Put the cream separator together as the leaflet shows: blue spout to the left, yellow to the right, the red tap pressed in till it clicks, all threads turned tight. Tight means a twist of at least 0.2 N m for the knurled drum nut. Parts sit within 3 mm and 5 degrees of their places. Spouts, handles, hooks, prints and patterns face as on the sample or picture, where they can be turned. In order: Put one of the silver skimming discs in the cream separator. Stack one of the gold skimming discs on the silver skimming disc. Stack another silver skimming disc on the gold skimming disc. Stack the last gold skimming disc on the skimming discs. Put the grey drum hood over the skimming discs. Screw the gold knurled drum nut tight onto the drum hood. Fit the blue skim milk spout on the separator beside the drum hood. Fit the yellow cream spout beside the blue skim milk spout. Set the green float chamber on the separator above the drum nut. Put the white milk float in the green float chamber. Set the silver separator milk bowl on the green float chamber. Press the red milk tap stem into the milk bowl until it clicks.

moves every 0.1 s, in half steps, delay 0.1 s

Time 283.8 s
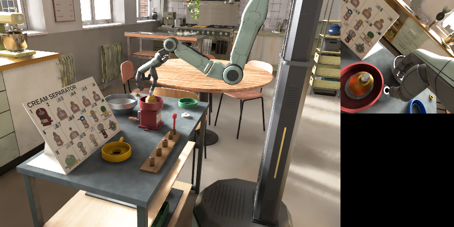C522 R470606594501600500401501512038t520528648i531585650m508585650r486548579e580574575

R494578524501492502500
R498560511501494502500
R499538503
R500516500
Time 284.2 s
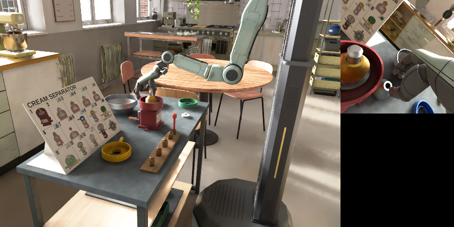C522 R469620599500600499400500507038t520528648i531585650m508585650r486548579e580574576

hold
hold
hold
R501512497
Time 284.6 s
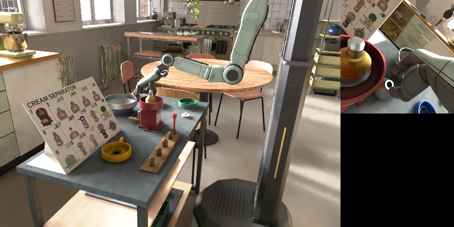C522 R469622599500600500400500507038t520528648i531585650m508585650r486548579e581574576

R502524495500498500500
R502528495
R499528498
R500526500
